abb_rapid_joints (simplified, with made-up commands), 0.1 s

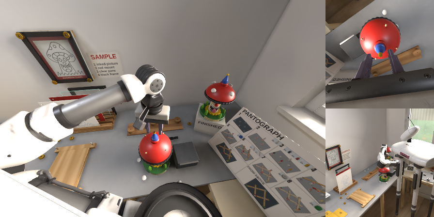R joints -102 105 61 136 59 98 130, 488 139 1053, -1 0 -100, -18 98 0, 38. Torso joints 618. Base. Head 18 43. Camera 249 25 1416, 70 23 -68, 31 -95 0
MoveAbsJ [-102.0,105.1,61.3,135.8,58.7,98.2,129.8], v10, fine, tool0;
g_MoveTo 38.3;
Set_torso [618.2];
Set_base [0.0,0.0,0.0];
Set_head [18.0,42.7];

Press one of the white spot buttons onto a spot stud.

MoveAbsJ [-101.8,106.8,57.9,133.1,55.3,100.3,130.3], v200, fine, tool0;
Set_base [-0.1,0.0,0.0];
